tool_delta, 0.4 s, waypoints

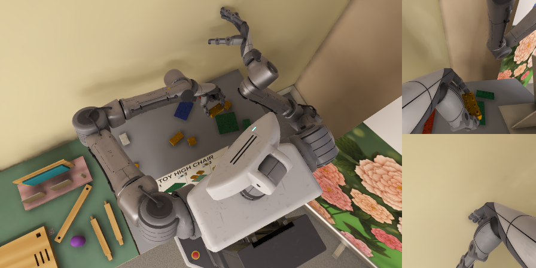R 90 859 690, -93 2 36, 36 -7 93, 104, tips 9 -10 133, 25 112 135, 7 113 135, -11 113 131. L 106 1159 514, 33 84 -44, -79 0 -61, 39, tips 12 -11 134, 15 -84 135, 7 -49 68, -11 -46 60. Base. Camera 1335, 3 94 33, 100 -4 0

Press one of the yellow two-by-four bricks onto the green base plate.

R500500500500500500500 L481454582480499530485t498458490i506540487m500501501r500501500 B500500500
